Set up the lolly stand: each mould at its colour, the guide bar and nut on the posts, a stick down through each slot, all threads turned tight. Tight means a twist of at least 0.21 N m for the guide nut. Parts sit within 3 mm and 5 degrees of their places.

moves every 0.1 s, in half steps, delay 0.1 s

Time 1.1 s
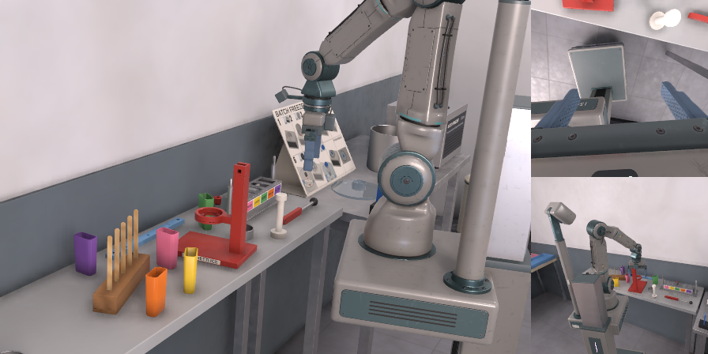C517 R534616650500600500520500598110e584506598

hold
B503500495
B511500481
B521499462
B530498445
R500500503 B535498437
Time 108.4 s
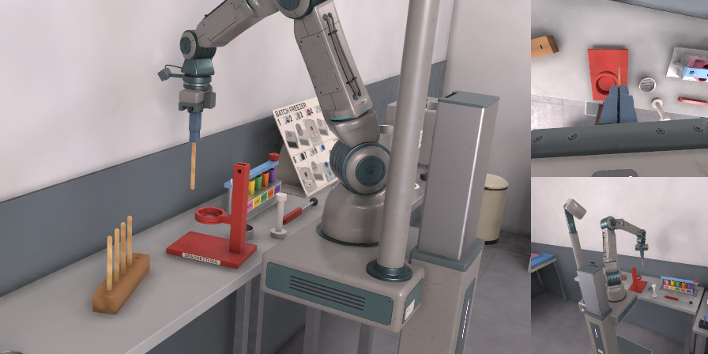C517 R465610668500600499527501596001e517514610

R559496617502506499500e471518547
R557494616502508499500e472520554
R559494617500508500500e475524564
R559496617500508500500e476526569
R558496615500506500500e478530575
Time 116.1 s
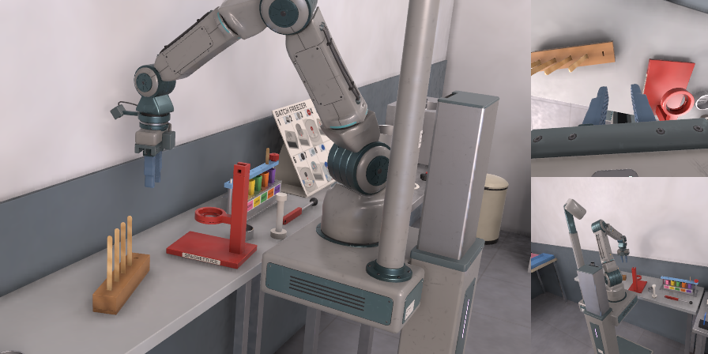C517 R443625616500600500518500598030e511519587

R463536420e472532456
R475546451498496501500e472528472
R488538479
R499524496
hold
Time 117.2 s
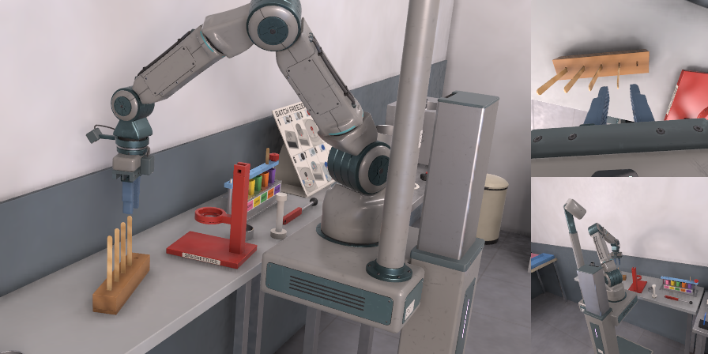C517 R436636601500600500515500599016e504527578

R500540500
R500534500
R498522501
R500510500
R500504500
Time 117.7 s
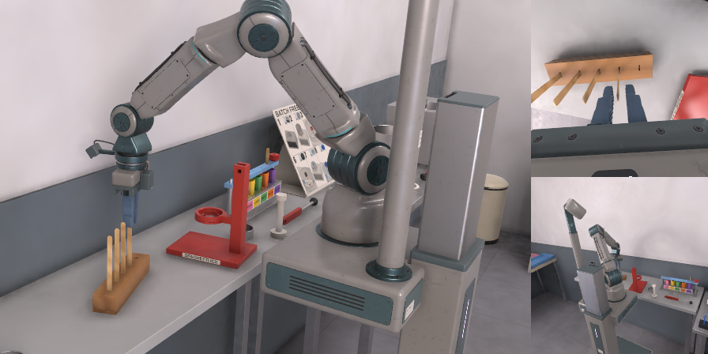C517 R435643601500600500515500599016e500530577

hold
hold
R500500500500500500484
hold
hold
hold
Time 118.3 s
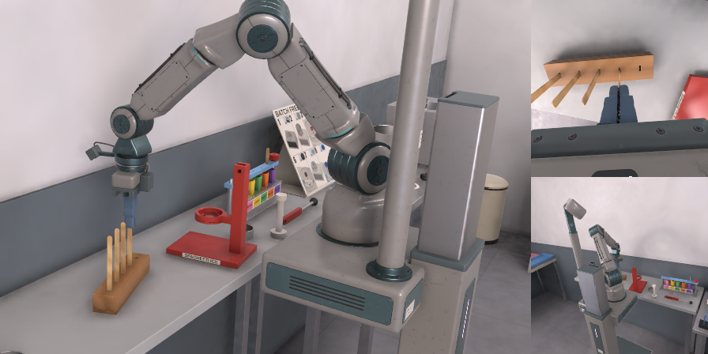C517 R435644601500600500515500599001e500530577

R500496500
R500484500
R500466500
R501438502
R504414505e539468507
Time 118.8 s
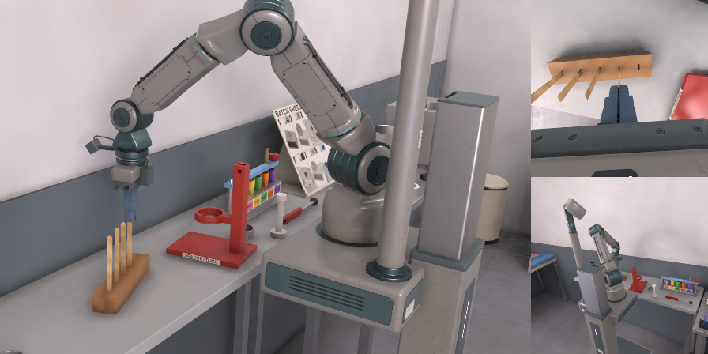C517 R435639601500600500515500599001e502529578

R512396521499502498500e550462516
R521392542499504498500
R534410573500506500500
R546436597500506500500
R553466609502506499500
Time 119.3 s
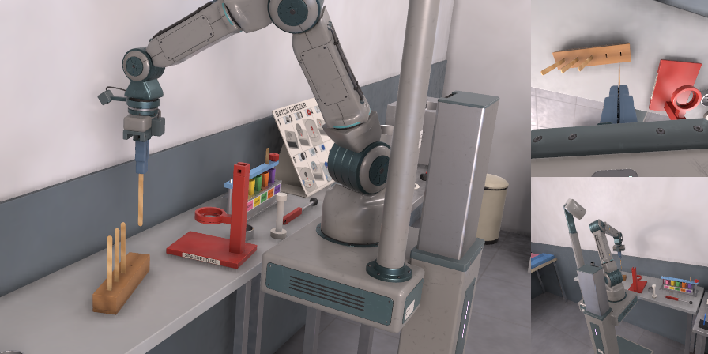C517 R441614612499600500517501598001e515518584

R555486615502506499500e517484540
R557494616500508500500e510490538
R557496616499508498500e505492540
R558496618502506499500e500494541
R555494618502506499500e496498539
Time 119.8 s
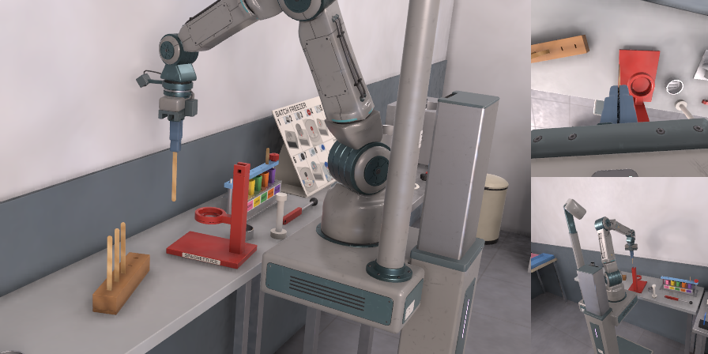C517 R457611646500600500524500597001e520513598

R557494616500508500500e490502539
R558494618500508500500
R555494618502506499500
R554496616502506499500
R557496616500508500500
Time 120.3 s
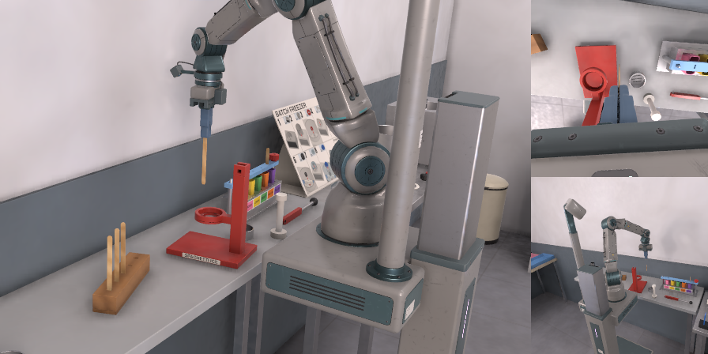C517 R470609673500600500529500596001e517514607

R558494618500508500500e469520557
R557494616500508500500e466526559
R555496615502506499500e471528568
R557496616502506499500e477530576
R558494618500508500500e482534582
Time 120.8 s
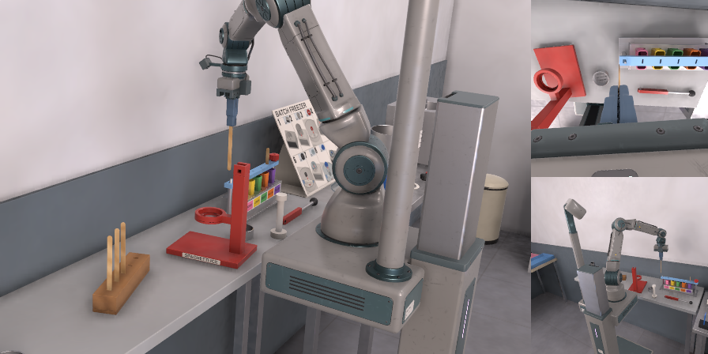C517 R484608704500600499536501593001e509520624

R555496615500508500500e486540587
R555496615502506499500e494544590
R555496615502506499500e500548595
R553502612500506500500e508552595
R541526588501506502500
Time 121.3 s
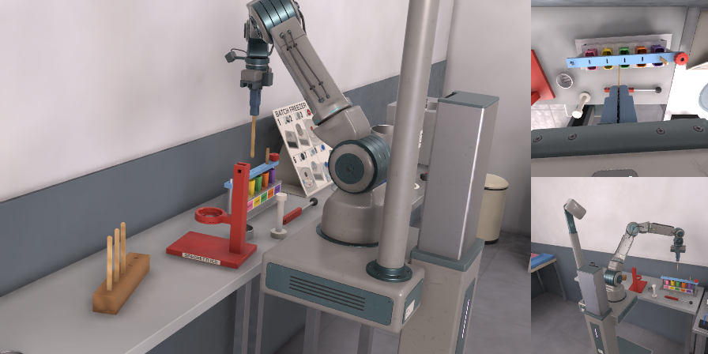C517 R499607735501600499542501591001e507531647

R527546558
R512546527
R504534507
R502518499
hold
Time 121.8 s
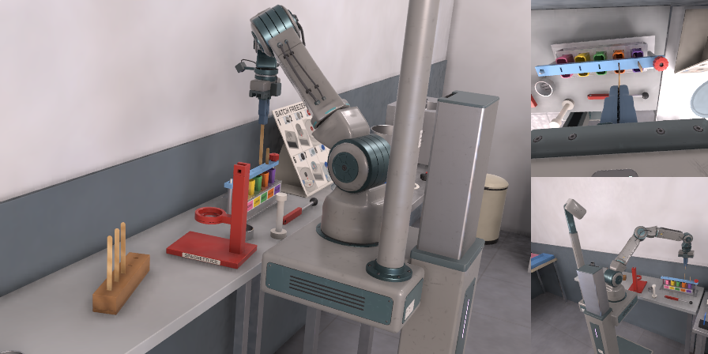C517 R504616746500600499544501590001e508540661

hold
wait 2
R499502498500502500500
R499506498
R500508497
R502510499
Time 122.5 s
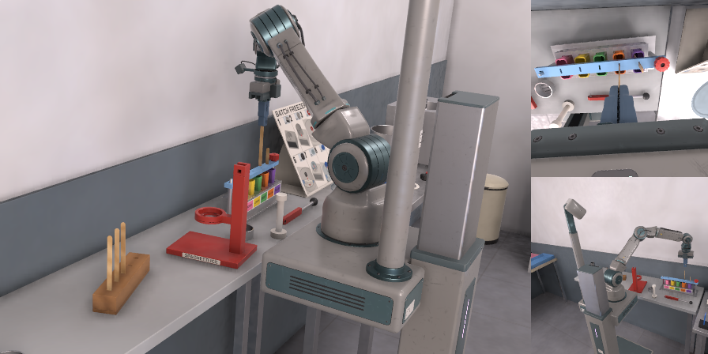C517 R504617746500600500544501590001e507540661

R500510500
R500508500
R500506500
hold
hold
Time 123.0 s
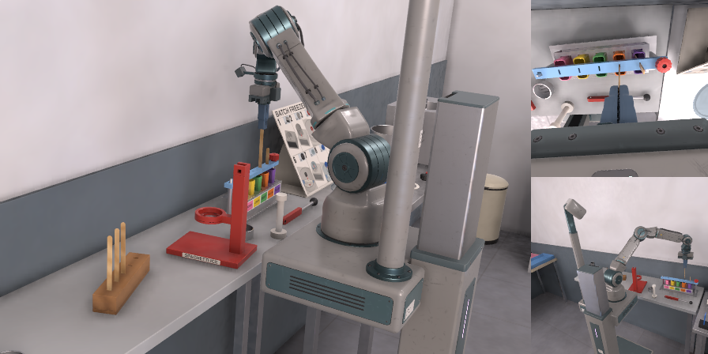C517 R504619746500600500544500590001e507540661

hold
R500510500
R500526500
R500548500
R500562500e485524510
R502568499
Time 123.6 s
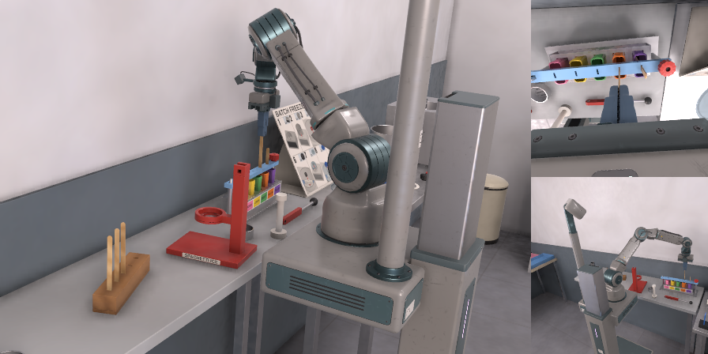C517 R504626746500600499544501590001e506542662

R500566500
R502556499
R500542500
R499528498
R500518500
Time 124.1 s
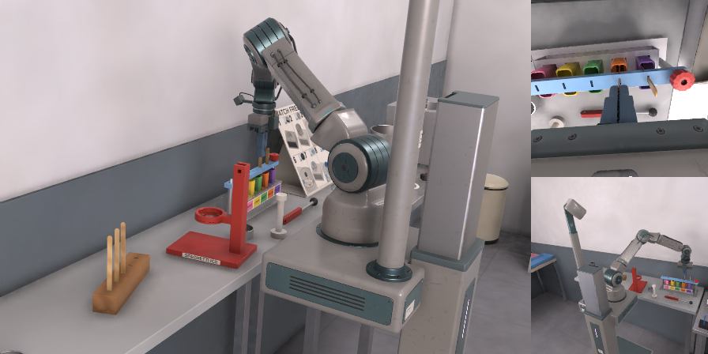C517 R504641746500600499544501590001e503548665

R500510500
hold
R500500500
hold
R500500500500500500533
hold
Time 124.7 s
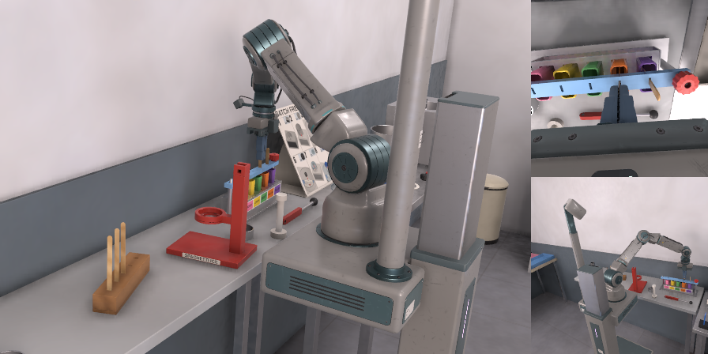C517 R504643746500600500544500590001e503549666

hold
hold
R500496500
R500484500
R500468500
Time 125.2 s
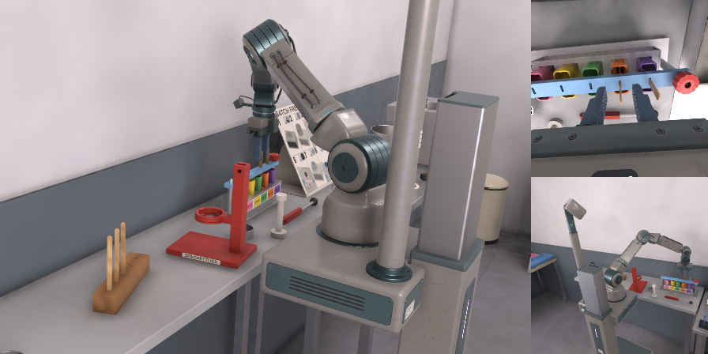C517 R504642746500600499544501590034e503549666

R496440493e502476480
R489422478
R473436442500498500500
R458464408500496500500
R447486388500494500500e485446406
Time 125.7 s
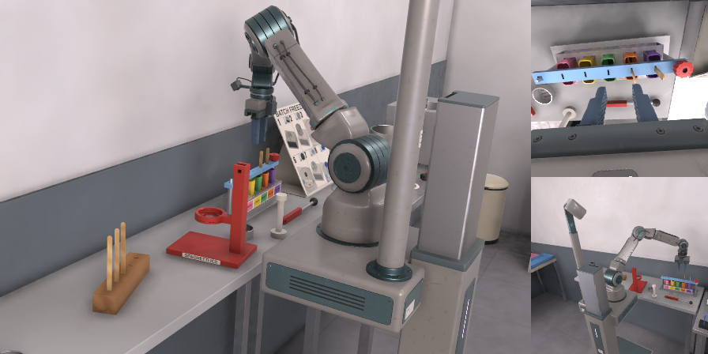C517 R499627735500600500543500590034e503537653

R446494384499492498500e488454406
R446500384499492498500e495458409
R447500385500494500500e503460412
R446500384498494501500e508464416
R446500384498494501500e511468419
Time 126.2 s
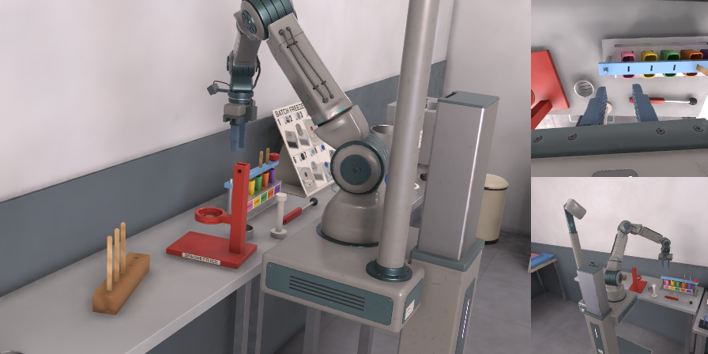C517 R486626707500600500538500593034e502527633

R446500384500492500500e513472422
R446498384499492498500e517476426
R446498384499494498500e521480431
R447500385498494501500e522482435
R446500384498494501500
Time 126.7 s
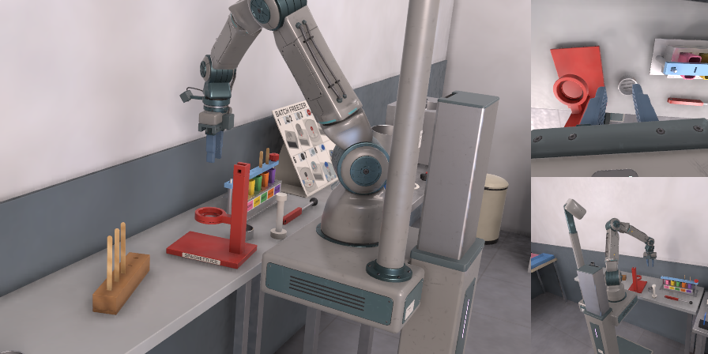C517 R472626676500600500532500595034e506520613

R445500385500494500500
R445500385500492500500
R446500384498492501500e514498447
R446498384498494501500e508502447
R446498384500494500500e507504448
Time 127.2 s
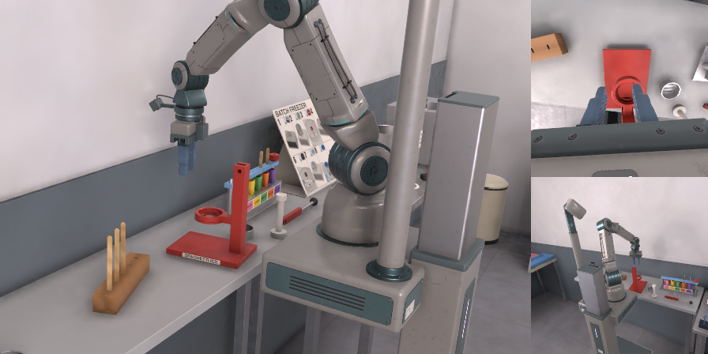C517 R458626645500600500526500597034e511518597

R446500384500492500500e503508451
R446500384498492501500e499512452
R446500384498494501500
R446498384500494500500
R447500385500494500500
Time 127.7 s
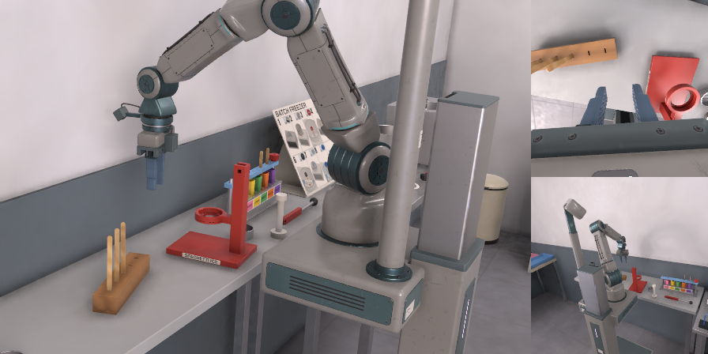C517 R445626614500600500520500598034e512520584

R448504390498494501500
R458522411498494501500e477530457
R471540439
R483542467500498500500
R494532489
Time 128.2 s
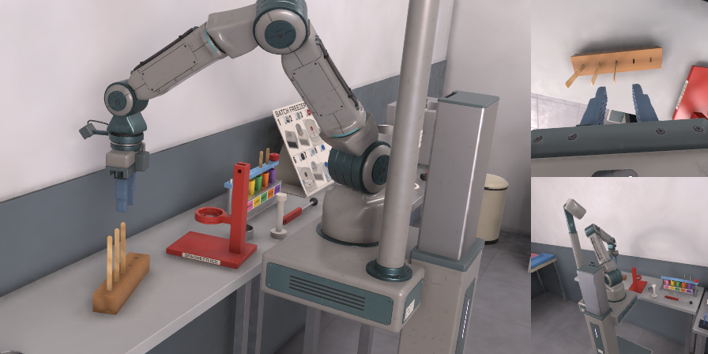C517 R434633590500600500516500599034e506528571

R500516500
hold
hold
hold
R501508502500500500482
R500520500
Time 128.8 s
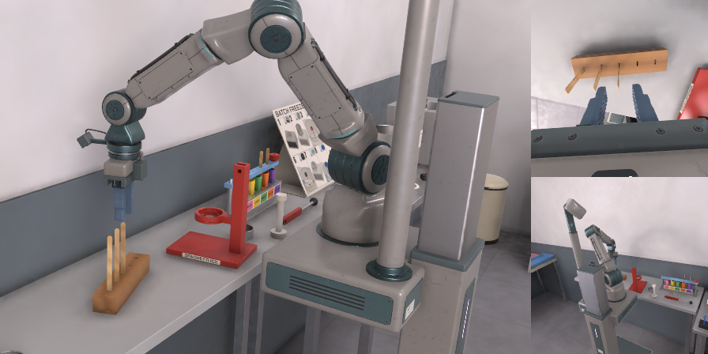C517 R434635590500600500515500599034e505529571

R500534500
R500540500
R500534500
R500522500
R500510500
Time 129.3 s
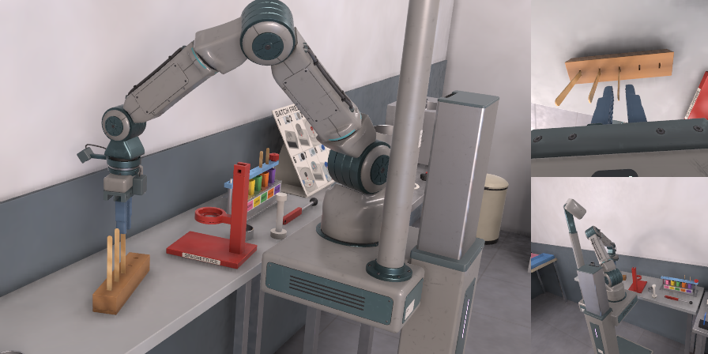C517 R434644590500600500516500599016e501532570

hold
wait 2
R500498500500498500484
hold
hold
R500500500
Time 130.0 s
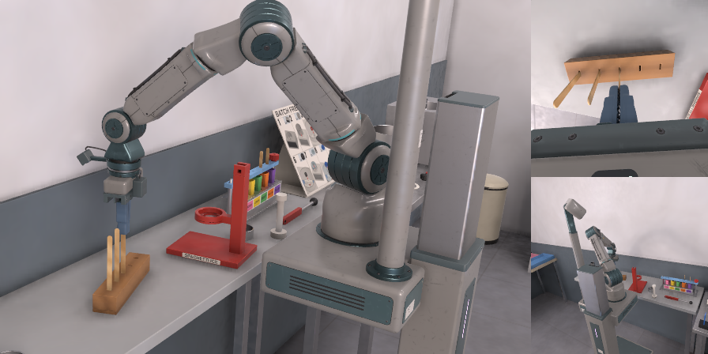C517 R434644590500600500515500599001e501532570

R500492500
R500480500
R500456500e521484504
R501428502e533474506
R510410518500502500500e541462518
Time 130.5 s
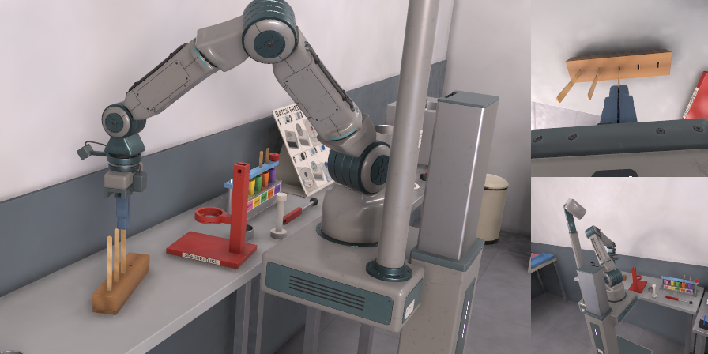C517 R434637590500600500515500599001e505529571

R520404543500504500500e545454533
R534422573499506498500e541456544
R545452595499506498500e532464549
R550476612500506500500e525472549
R551486616500506500500e519476549
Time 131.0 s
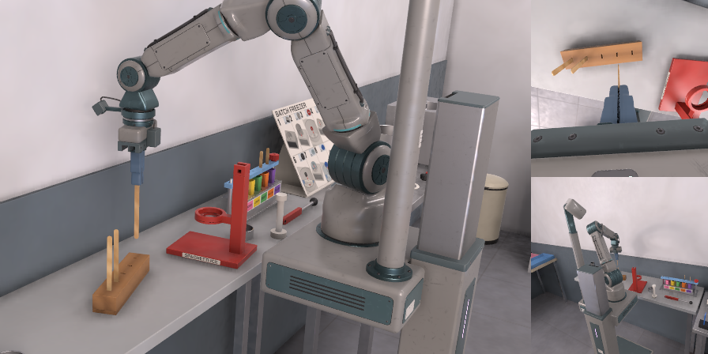C517 R441618607500600500518500598001e515519582

R553488615500508500500e514480548
R553490615500508500500e511484545
R554490616502506499500e507490543
R554488616500506497500e503492544
R553488615499508498500e497494544
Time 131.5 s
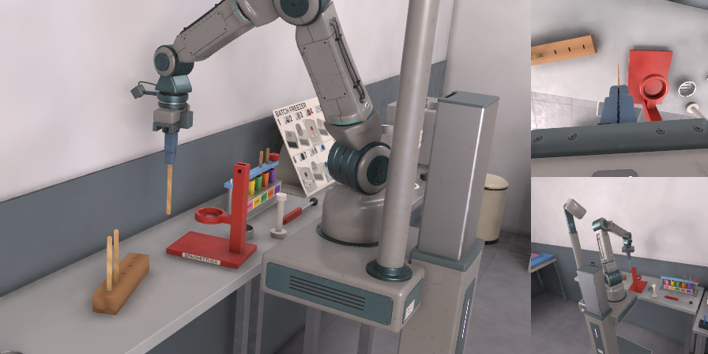C517 R455615638500600500524500597001e518515595

R553490615500508500500e493498542
R553490615502506499500e490502542
R553490615502506499500e484506544
R553488615500508500500e480508545
R553488615500508500500e475512549
